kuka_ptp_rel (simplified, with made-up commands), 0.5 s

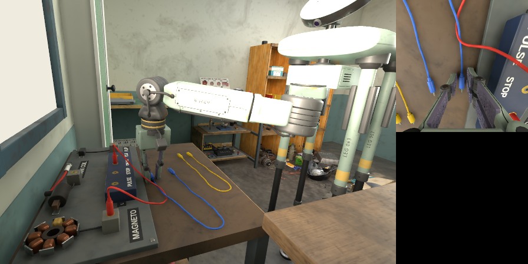R joints -33 96 85 77 82 93 -128, 826 -76 20, 0 -8 -100, 100 -10 1, 20. Torso joints 618. Base. Camera 1020 451 310, -53 -80 -27, -84 54 5

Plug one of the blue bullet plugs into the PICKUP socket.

PTP_REL {A1 -0.05, A2 0.03, A3 -0.01, A4 0.13, A5 0.03, A6 -0.03, A7 -0.07}
GRIP(0.0)
